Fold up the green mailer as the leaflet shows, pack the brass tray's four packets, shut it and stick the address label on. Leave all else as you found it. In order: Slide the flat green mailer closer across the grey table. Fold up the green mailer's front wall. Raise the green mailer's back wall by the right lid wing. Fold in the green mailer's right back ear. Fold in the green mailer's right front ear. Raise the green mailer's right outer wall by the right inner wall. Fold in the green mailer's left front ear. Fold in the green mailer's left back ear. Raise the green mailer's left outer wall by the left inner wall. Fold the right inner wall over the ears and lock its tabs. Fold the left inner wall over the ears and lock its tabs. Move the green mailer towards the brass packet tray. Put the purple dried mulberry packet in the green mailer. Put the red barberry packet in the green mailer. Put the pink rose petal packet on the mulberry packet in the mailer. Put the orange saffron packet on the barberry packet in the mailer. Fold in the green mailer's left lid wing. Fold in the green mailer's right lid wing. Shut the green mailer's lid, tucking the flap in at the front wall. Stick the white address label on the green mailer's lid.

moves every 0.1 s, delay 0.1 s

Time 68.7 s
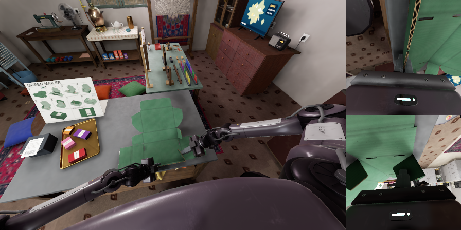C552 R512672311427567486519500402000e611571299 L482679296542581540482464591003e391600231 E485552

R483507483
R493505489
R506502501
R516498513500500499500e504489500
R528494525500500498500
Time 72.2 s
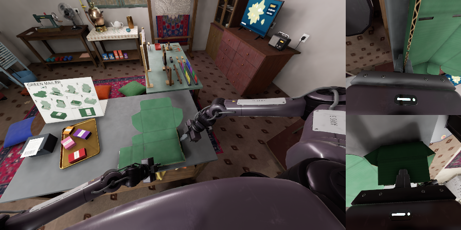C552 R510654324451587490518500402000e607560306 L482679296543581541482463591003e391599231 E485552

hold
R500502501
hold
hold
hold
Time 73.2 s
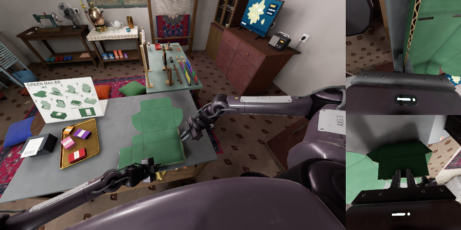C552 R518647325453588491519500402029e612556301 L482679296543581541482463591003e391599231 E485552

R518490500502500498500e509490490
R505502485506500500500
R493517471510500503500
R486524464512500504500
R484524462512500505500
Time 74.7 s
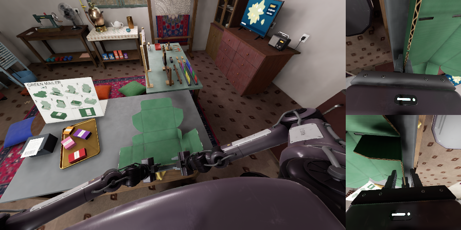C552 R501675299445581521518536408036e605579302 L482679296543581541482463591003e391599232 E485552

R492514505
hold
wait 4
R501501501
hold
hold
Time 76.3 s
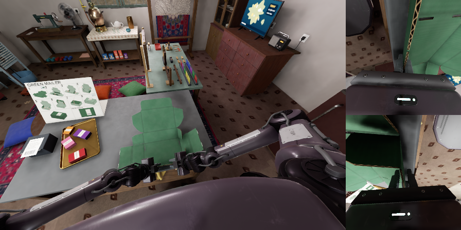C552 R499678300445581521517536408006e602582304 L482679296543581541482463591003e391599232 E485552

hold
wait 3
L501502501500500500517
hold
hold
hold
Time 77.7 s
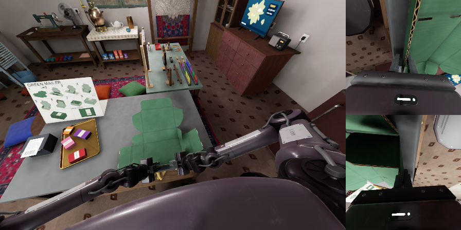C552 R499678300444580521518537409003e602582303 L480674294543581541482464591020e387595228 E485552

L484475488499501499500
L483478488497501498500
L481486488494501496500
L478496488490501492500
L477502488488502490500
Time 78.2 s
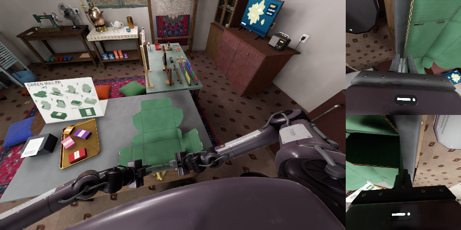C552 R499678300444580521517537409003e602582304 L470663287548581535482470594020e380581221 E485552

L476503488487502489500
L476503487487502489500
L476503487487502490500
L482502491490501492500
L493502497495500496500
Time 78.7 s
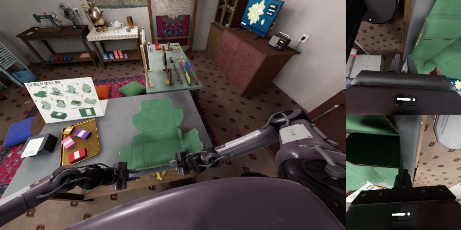C552 R499678300444580521517537409003e602581303 L456664279564575515481497598020e377573217 E485552

L500502500
hold
hold
L492517505500501497480
L483533509501500494500
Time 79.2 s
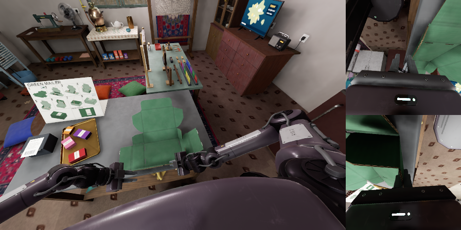C552 R499678300444580522517537409003e602581304 L455664278566574513481499598020e377575218 E485552

L480536511501500493500
L482530513501500494500
L489513522
L496497531
L505489535
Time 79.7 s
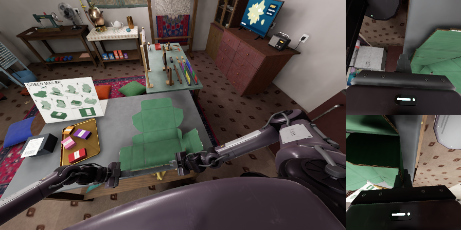C552 R499678300444580522517536409003e602581303 L446677287573567514481500598000e380582224 E485552

L513489534500500500500
L522491529e504504518
L528494524
L533497516
L535501509
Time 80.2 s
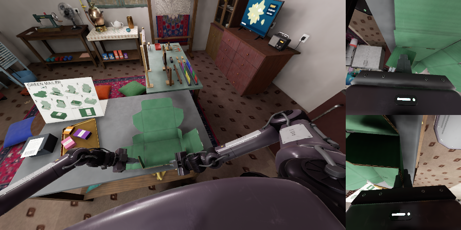C552 R499678300445580522517537409003e602582303 L456672302573567514481500598000e384587234 E485552

L535505499
L531507492
L522507490
L511505493
L495503500
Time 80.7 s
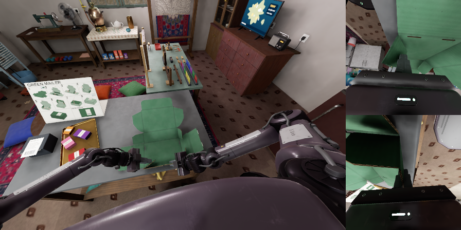C552 R499678300445580522517537409003e602582303 L471674299573567514481500598000e387592235 E485552

L479501508
L464500515
L456499518
L453498520
L453499520500499500500
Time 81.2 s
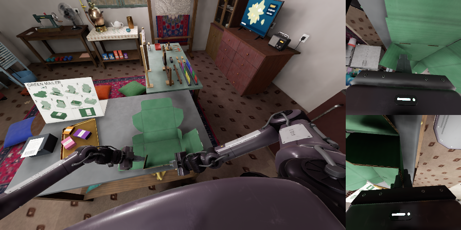C552 R499678300445580522517536408003e602582303 L454673305573567514481500598000e384587236 E485552

L457501525500497500500
L462503532500495499500
L468505539500492498500
L472507543500490498500
L479509543500490499500
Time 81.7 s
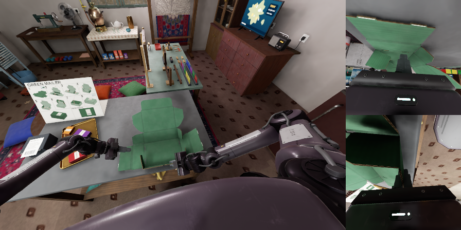C552 R499678300445580522517537409003e602582303 L434673319573565520473500596000e386587242 E485552

L485510542501491500500
L491511539500492500500
L497512536500493500500
L508512528500495501500
L518510518500497501500
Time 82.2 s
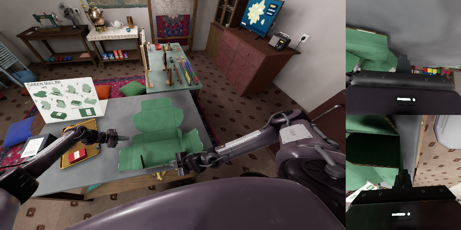C552 R499678299444580522517537409003e602582303 L426678341570564532459500591000e397590258 E485552

L521503502
L520496486499499502500e480500473
L517490475499500503500
L518486471499501502500
L524485475499502501500
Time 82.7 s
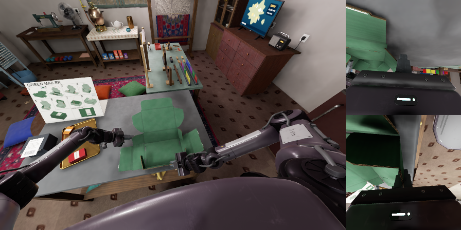C552 R499678299445581521517536408003e602581303 L437676338567566533456499590000e392592249 E485552

L529483486499504500500
L534487494499510500500
L534492499500515500500
L522497501500511500500
L508500501
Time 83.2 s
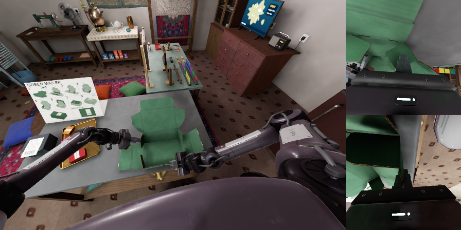C552 R499678299445580522517537408003e602582303 L452669332571567522471499596000e392590251 E485552

hold
hold
hold
L515505507500505500500
L528509513500510500500
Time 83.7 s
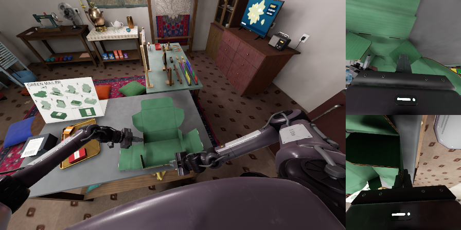C552 R499678300445580522517537408003e602582303 L453669332571567520473500596000e394591254 E485552

L529513518500507500500
L521515518
L512512512
L503506504
L490499489500500501500
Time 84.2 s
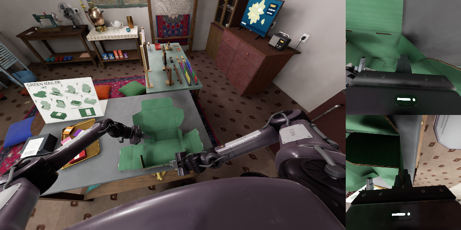C552 R499678299445580522517537408003e602582303 L464675339573567515481500598000e403593264 E485552

L477495475499500502500
L469492467499500503500
L467490464
L468489464499500502500
L467490465499500503500
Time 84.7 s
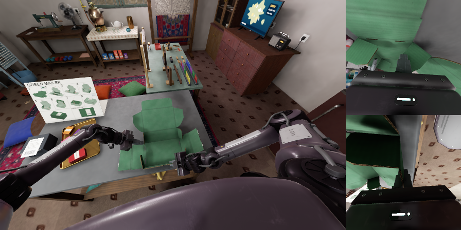C552 R499678299445580522517537408003e602582303 L450670323570570514481500598000e388588247 E485552

R502501501498500502500 L464492469499501504500e476476467
R502499501498500504500 L460493474499501506500
R502497501498500506500 L455495482498500508500
R502497501498500506500 L451497489498500510500
R502498501498500506500 L450499492498500511500
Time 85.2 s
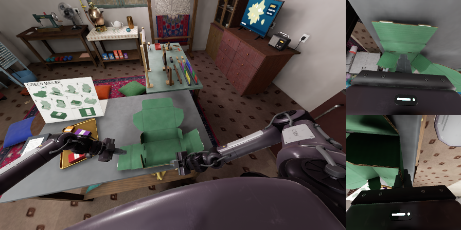C552 R500676300440577520515536408003e605580302 L428665308562578513481499598000e379577234 E485552

R502498502498501506500 L455504492497500510500
L470519495498500507500
R502501501499500501500 L489534499499500505500
R501502501 L501540501499500503500
L507537503499500502500
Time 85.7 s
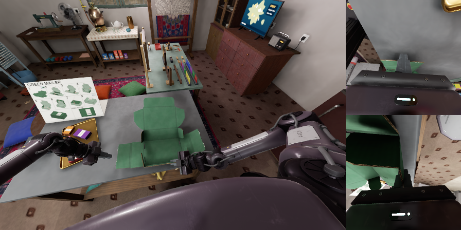C552 R500675300436574520513536408003e607579300 L411674305550586510481500598000e380579236 E485552

L517523504
L526505506500500501500
R500503500499500499500 L523487505
R499505500500500497500 L516475504
R499505500500500497500 L512468503
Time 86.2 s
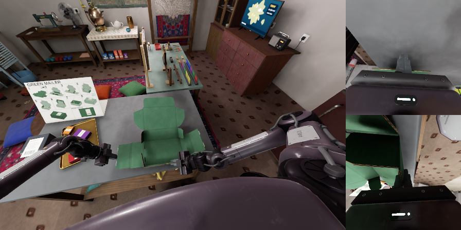C552 R500676300437575520514536408003e606580301 L420678307549587510481500598000e381580237 E485552

R499505500500500497500 L516466504e492483493
R499505501500500496500 L522469505
R499506501500500495500 L528473506
R499505501499500496500 L533478507
R500505501500500496500 L536482507
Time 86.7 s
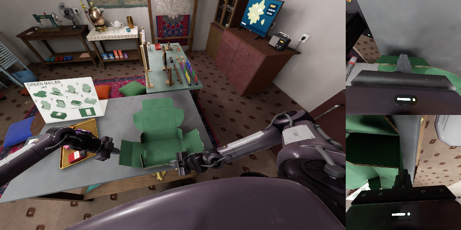C552 R499677299443579521516536408003e603581302 L431661309549587510481500598000e380576238 E485552

L537485508
R501503500499499499500 L538488508
L539493509
L540498509
L540504508
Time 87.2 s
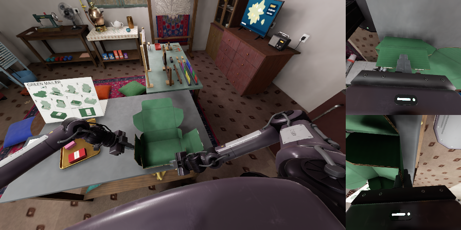C552 R499678300445580522517536408003e603582303 L452654313549587510481500598000e384580247 E485552

L537507507
L523506505
L509503503
hold
hold
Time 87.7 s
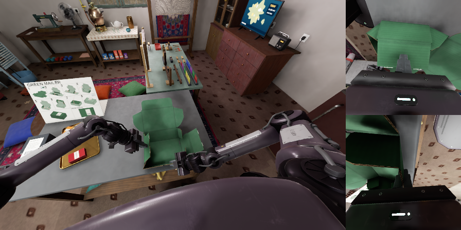C552 R499678299445580522517536408003e602582303 L464655315549587509481500598000e388584252 E485552

hold
R499502502492500498500 L492495500500500501540
R499502503486499497500 L482488498500500502540
R500502504483499497500 L478485498500500502540
R500502504483500497500 L479485497499500502540
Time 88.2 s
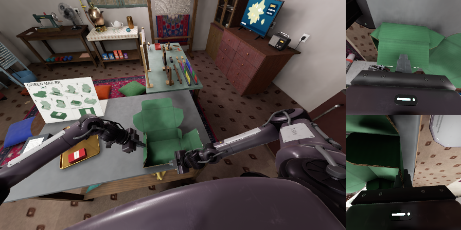C552 R499678300447584511518524405003e601579305 L459651314547588510481499598000e385580249 E485552

R500501505483500496500 L479485498499500502540
R501501505484500497500e484494514 L481487499499500503540e489483489
R501501503490500498500 L487495506498500507540
L494505515498500511529
L501512523497500514500
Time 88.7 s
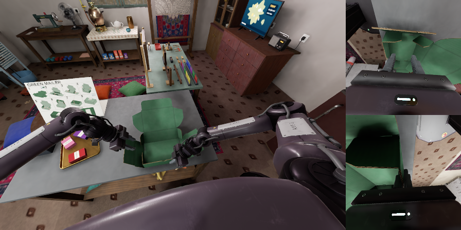C552 R499677301450586491518501402003e598577309 L449645315540591508481500598057e385576252 E485552

L504516526497500515500e519491538
L504518527497500516500e522482541
L503517528497500517500e527478542
L503517527497500517500e532481539
L503516525498500516500e534483534
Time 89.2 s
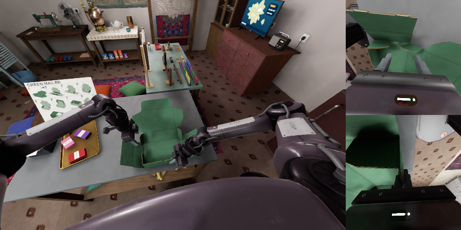C552 R499677301450586491519501402003e598577308 L450653328512599502481500598064e401568276 E485552

L502510516499500510500e520489518
L500504507e503493504
R500502501 Le494497497
hold
L502503501
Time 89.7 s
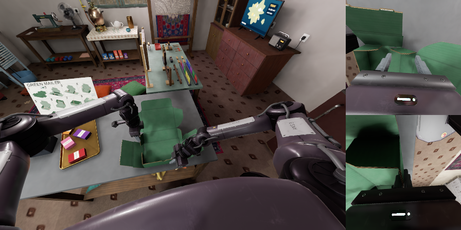C552 R498677301450586491518501402003e598577309 L450656333500600501481499598064e408565282 E485552

L503514500
L504525497
L504524492499499500500
L504515488
L505506483
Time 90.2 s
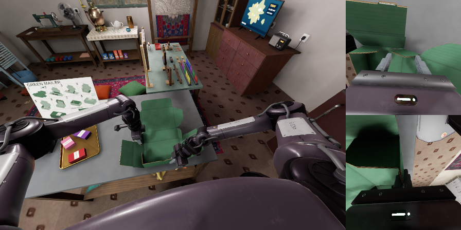C552 R498677301450586491519501402003e598577308 L452664331500600500480500598064e408570281 E485552

L506503478
L507505476
L507509476499500500500
L507513478
L507515480
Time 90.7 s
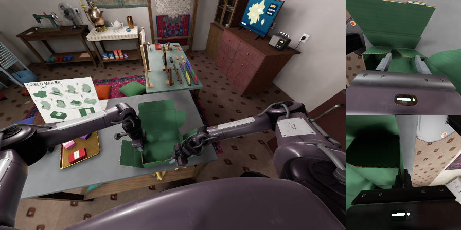C552 R498677302450586491519501402003e598577309 L455665319500600502480498598064e403572277 E485552

L505515486499500500500
L504514493500500500500
hold
hold
hold
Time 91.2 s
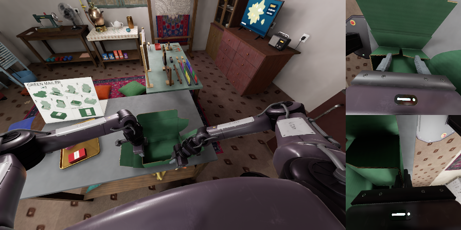C552 R498678301451587491519501402003e597577309 L456667315499600503480496598062e402573276 E485552

hold
R500501501498500500540
R500501501498500500540
R500501501499500500540
R500500501499500500540
R500501501499500500540
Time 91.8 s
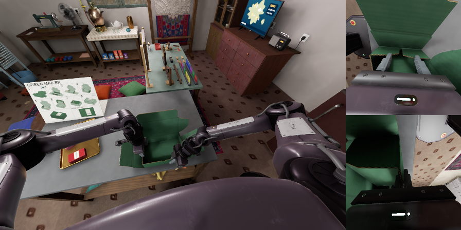C552 R498678301451586491519501402011e597577309 L456667315499600503480497598063e402573276 E485552

hold
hold
hold
R506493502
R515477504
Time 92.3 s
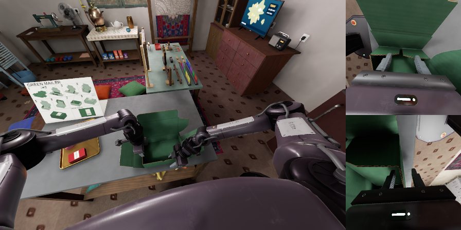C552 R499677301451587491519500402044e598576309 L456667315499600503480497598063e402573276 E485552

R521466506499501500500
R523464506
R522470507497504499500
R519478509495508499500 L501513496
R517486510493511499500
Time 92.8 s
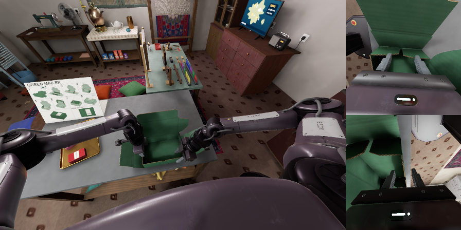C552 R508661304451587491515498401044e610567302 L456667315499600502480497598063e402573276 E485552

R516490511491514498500
R517492512490516498500
R517492513490516498500
R517492512490516498500
R517492512491516499500
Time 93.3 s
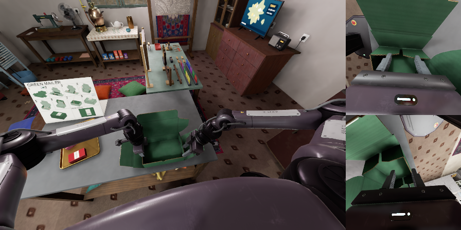C552 R518653310451587490486481403044e617561294 L456667315499600502480497598063e402573277 E485552

R517493512491516498500
R517494513491516498500
R517495513490516498500
R518497513490516498500
R519499514491516498500
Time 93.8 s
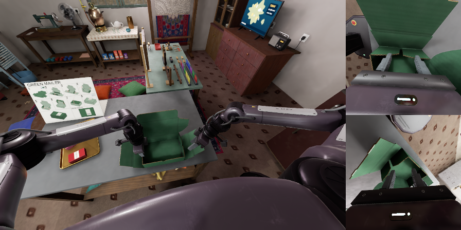C552 R528649316451587490456466417044e621558289 L456667315499600502480497598063e402573277 E485552

R521502515491516499500
R522505514490516499500
R523506515490516498500
R522506516491516498500
R522507516491516498500
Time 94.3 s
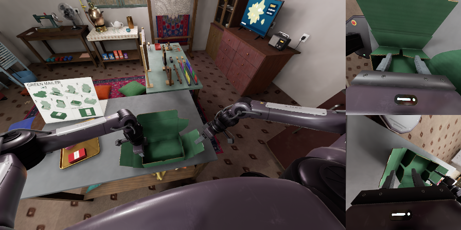C552 R539649323451586490433455442044e623557285 L456667315499600502480497598063e402573276 E485552

R522507515490516498500
R522507515490516498500
R522507515491516498500
R523507515491516498500
R518505512493513498500e501496502
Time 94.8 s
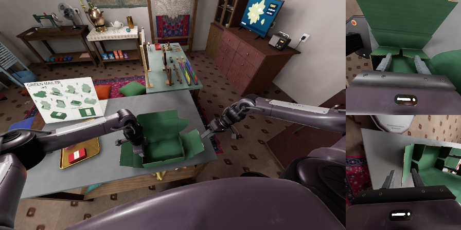C552 R551652331451586490418450474044e623557285 L456667315499600502480497598063e402573276 E485552

R508504507497506499500
hold
hold
hold
hold
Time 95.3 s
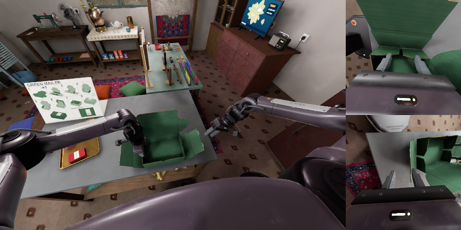C552 R554653333451587490415450483044e623557285 L456667315499600502480497598063e402573276 E485552

hold
hold
R500502502
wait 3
R501520502499500505500
R501537502498500509500 L501513497
R498539500497500509500
R493531500498500507500
